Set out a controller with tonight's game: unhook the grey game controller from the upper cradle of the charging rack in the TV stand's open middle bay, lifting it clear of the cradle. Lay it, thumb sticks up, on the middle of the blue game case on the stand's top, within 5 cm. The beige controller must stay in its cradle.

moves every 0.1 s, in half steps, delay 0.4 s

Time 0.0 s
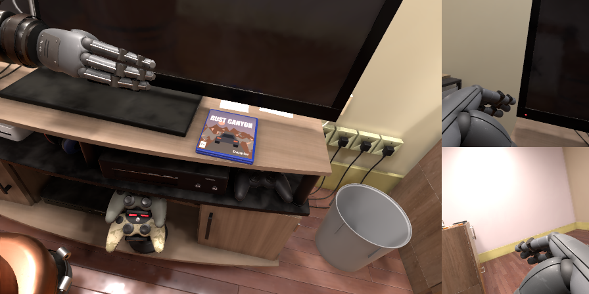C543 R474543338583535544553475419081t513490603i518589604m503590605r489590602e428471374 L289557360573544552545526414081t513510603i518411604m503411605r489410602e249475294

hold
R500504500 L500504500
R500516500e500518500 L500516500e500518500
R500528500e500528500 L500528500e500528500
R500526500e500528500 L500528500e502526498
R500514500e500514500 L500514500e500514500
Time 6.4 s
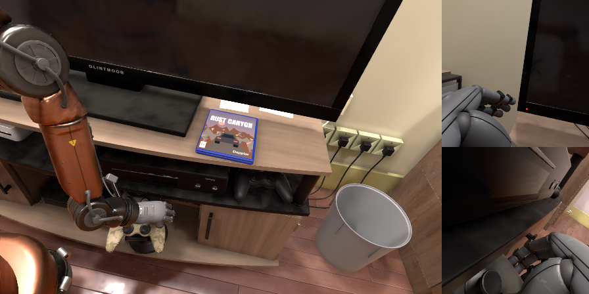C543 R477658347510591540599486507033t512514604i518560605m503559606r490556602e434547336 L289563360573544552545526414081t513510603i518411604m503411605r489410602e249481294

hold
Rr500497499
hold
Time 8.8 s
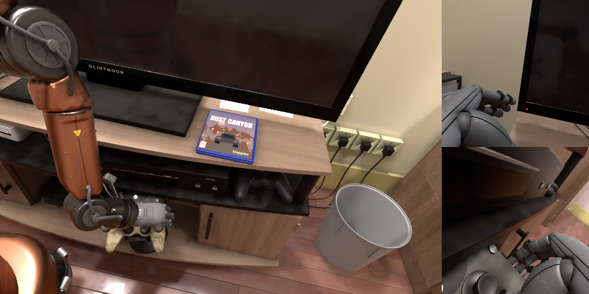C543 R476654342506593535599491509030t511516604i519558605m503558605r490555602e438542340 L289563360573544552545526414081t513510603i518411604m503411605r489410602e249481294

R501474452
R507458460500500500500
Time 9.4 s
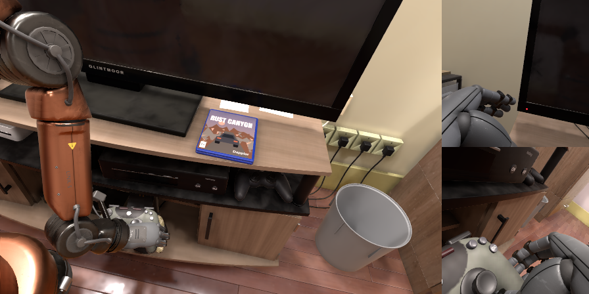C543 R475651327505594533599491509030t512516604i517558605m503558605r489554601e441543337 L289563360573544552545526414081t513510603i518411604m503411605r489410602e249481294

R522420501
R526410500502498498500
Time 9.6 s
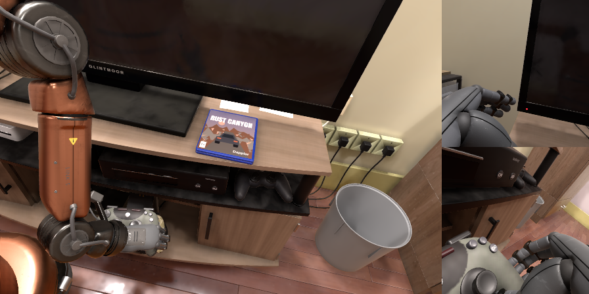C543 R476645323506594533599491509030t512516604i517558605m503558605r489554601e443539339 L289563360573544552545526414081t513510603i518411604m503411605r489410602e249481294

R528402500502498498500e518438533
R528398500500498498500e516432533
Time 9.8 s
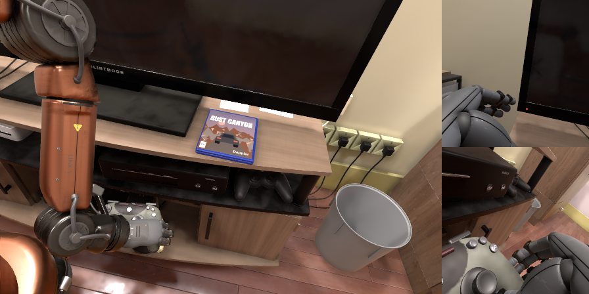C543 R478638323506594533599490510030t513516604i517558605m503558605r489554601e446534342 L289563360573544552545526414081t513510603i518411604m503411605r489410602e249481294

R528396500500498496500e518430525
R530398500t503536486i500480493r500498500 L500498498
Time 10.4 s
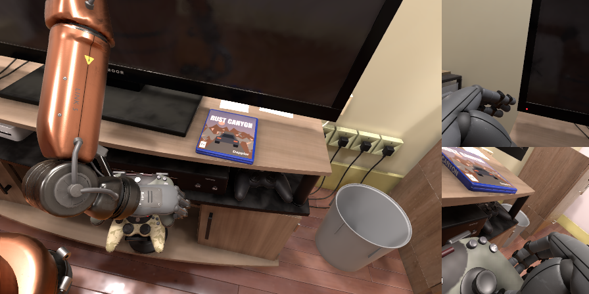C543 R487607323509594534598486512030t513516604i517558605m503558605r489554601e452514353 L289563360573544552545526414081t513510603i518411604m503411605r489410602e249481294

R555434542494498498500
R562454558492500499500
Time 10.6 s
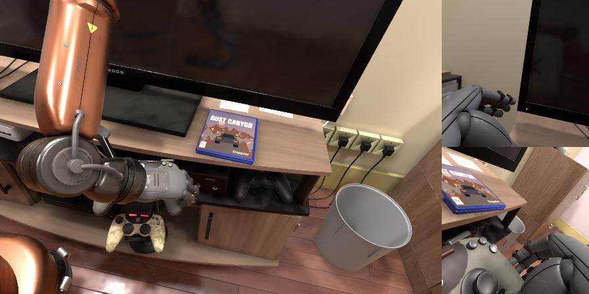C543 R490596323509594534598485513030t512516604i518558605m503558605r489555602e454505355 L289562360573544552545526414081t513510603i518411604m503411605r489410602e249480294

R566476568490500501500
R565494572488500501500
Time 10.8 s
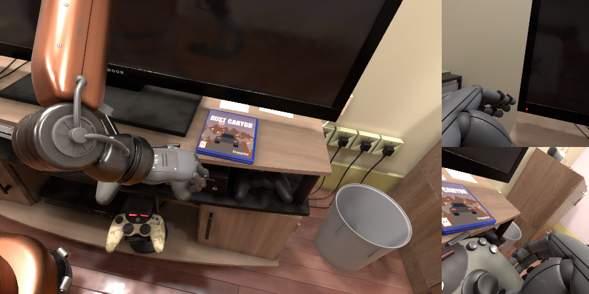C543 R494585324510594534598484514030t511516604i518558605m503558605r489555602e455497356 L289562360573544552545526414081t513510603i518411604m503411605r489410602e249480294

R563504576488500501500
R561508576490500501500e483500513
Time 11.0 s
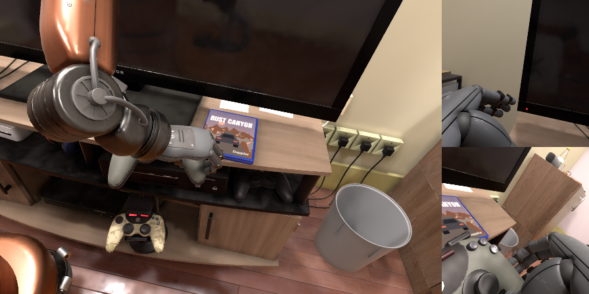C543 R500578328511594532597484515030t511516604i518558605m503558605r489555602e453488359 L289562360573544552545526414081t513510603i518411604m503411605r489410602e249480294

R561508574490500501500e494506506
R559508572490500501500
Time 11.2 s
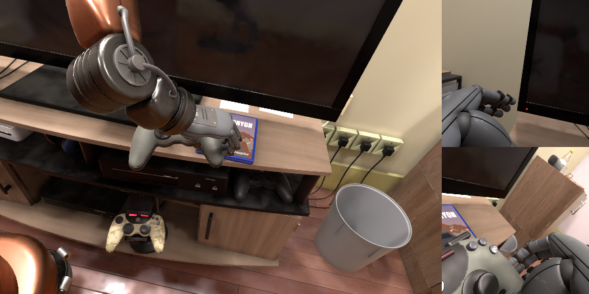C543 R507575336510595528598485516030t511516604i518558605m503558605r489555602e451482361 L289562360573544552545526414081t513510603i518411604m503411605r489410602e249480294

R552506564490500501500
R543506553492500501500
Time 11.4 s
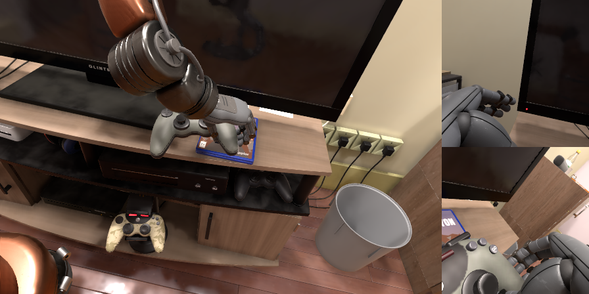C543 R514576344510597523598486517030t511516604i518558605m503558605r489555602e450480362 L289562360573544552545526414081t513510603i518411604m503411605r489410602e249480294

R532502538494500502500
R521502523
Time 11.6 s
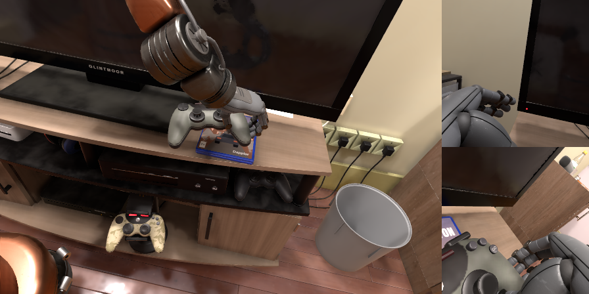C543 R521577352509598520598487518030t511516604i518558605m503558605r489555602e448481363 L289562360573544552545526414081t513510603i518411604m503411605r489410602e249480294

R509500513
R504498502500500500500
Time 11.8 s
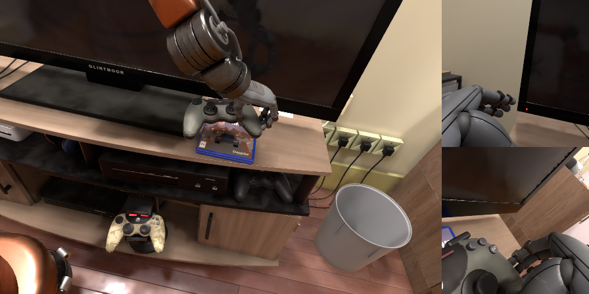C543 R527579359509598516598488518030t512516604i518558605m503558605r489555602e449481362 L289562360573544552545526414081t513510603i518411604m503411605r489410602e249480294

R500496500t505536486r501496499
hold
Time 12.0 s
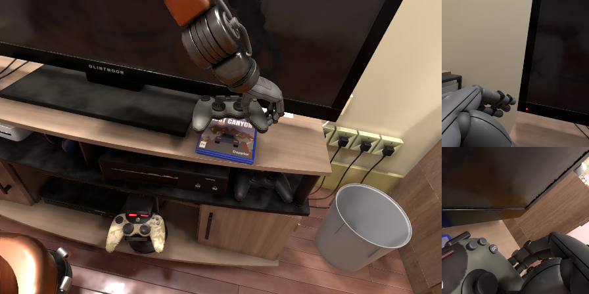C543 R531579364509599513598489518030t512516604i518558605m503558605r489555602e451482361 L289562360573544552545526414081t513510603i518411604m503411605r489410602e249480294

hold
hold
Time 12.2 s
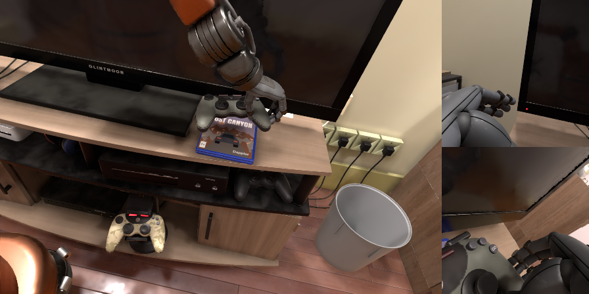C543 R532579366509599513598489518030t512516604i518558605m503558605r489555602e451482361 L289562360573544552545526414081t513510603i518411604m503411605r489410602e249480294

R502512504498500502500
R501528510496500504500
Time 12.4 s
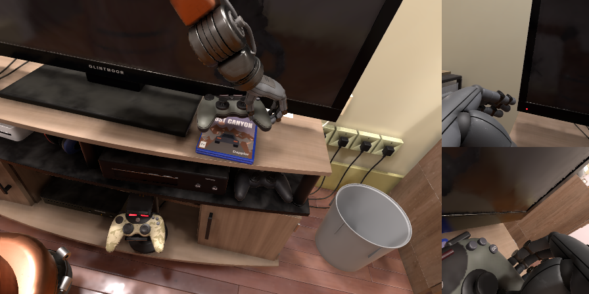C543 R532579366509599512598489519030t512516604i518558605m503558605r489555602e451482361 L289562360573544552545526414081t513510603i518411604m503411605r489410602e249480294

R501546516493500508500
R503554520491500507500
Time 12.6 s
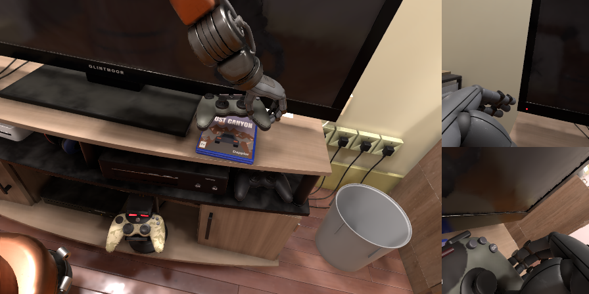C543 R532579366509599513598489519030t513516604i518558605m503558605r490554602e451482361 L289562360573544552545526414081t513510603i518411604m503411605r489410602e249480294

R503544514494500506500r500498500
R500532506
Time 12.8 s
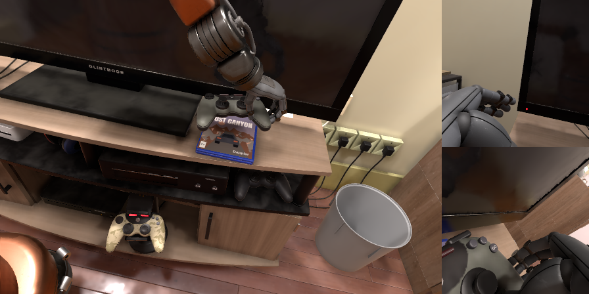C543 R532580366509599512598489519030t513516604i518558605m503558605r490554602e452483361 L289562360573544552545526414081t513510603i518411604m503411605r489410602e249480294

R500524502498500502500
R500518500 L500500500
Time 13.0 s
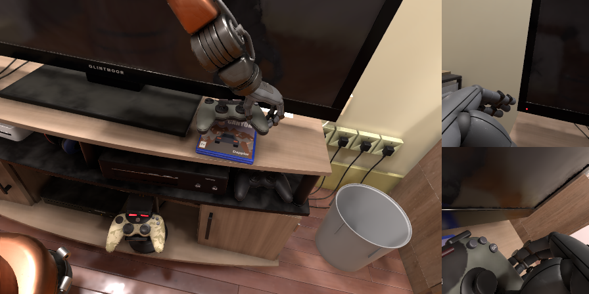C543 R532585368506599509598492519030t513516604i518558605m503558605r490554602e453487359 L289562360573544552545526414081t513510603i518411604m503411605r489410602e249480294

R500508500
hold
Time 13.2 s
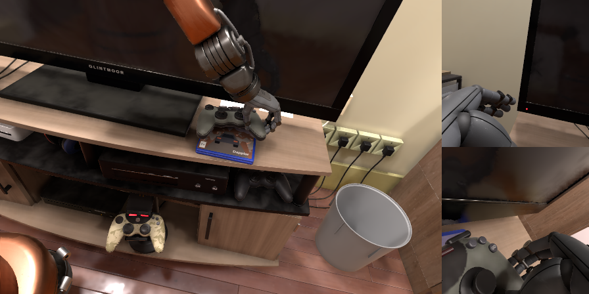C543 R533591370504600506598494519030t513516604i518558605m503558605r490554602e454491358 L289562360573544552545526414081t513510603i518411604m503411605r489410602e249480294

hold
R498500500t502528491i499484495m500493498
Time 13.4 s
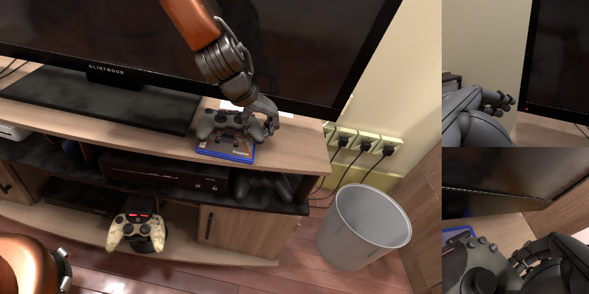C543 R533594370504600506598495519030t513516604i518558605m503558605r490554602e455493357 L289562360573544552545526414081t513510603i518411604m503411605r489410602e249480294

Rt500510499i500495499m500498500r500499500
Rt500499500i500501500m500501500r500501500
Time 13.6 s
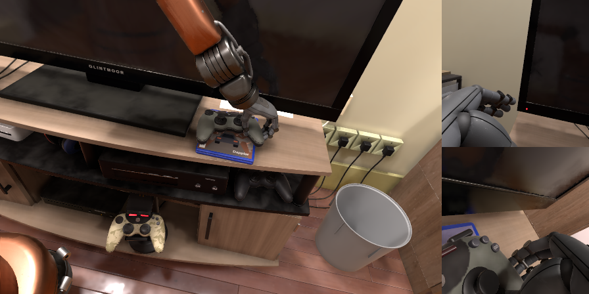C543 R533595370504600505598495519030t513516604i518558605m503558605r490554602e455494357 L289562360573544552545526414081t513510603i518411604m503411605r489410602e249480294

Rt500497500i500503500m500503500r500504500
Rt500496499i500505500m500505500r500506500
Rt500493499i500509500m500510500r500511500
Rt500496500i500506500m500506500r500510500
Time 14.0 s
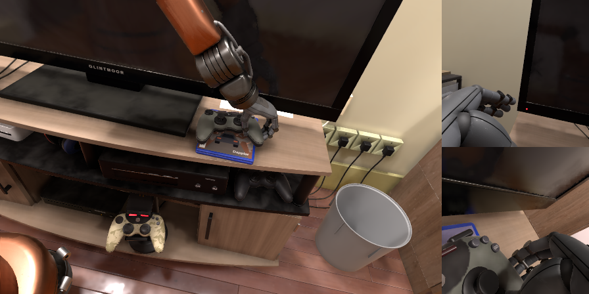C543 R533595370504600505598495519032t513515605i518559605m503558605r490554602e455494357 L289562360573544552545526414081t513510603i518411604m503411605r489410602e249480294

Rt500499500i500502500
Rt500502500
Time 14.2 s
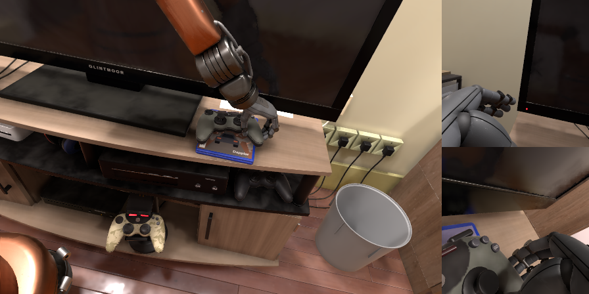C543 R532595370504600505598495519035t513513605i517561605m503560605r490557602e455494357 L289562360573544552545526414081t513510603i518411604m503411605r489410602e249480294

Rt500503500
hold
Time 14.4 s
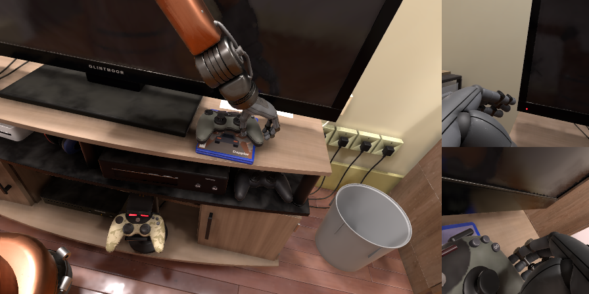C543 R532595370504600505598495519045t513509604i518567605m503566605r490563602e455494357 L289562360573544552545526414081t513510603i518411604m503411605r489410602e249481294

hold
R500490498502500494500t500488500i500512500m500512500r500512500
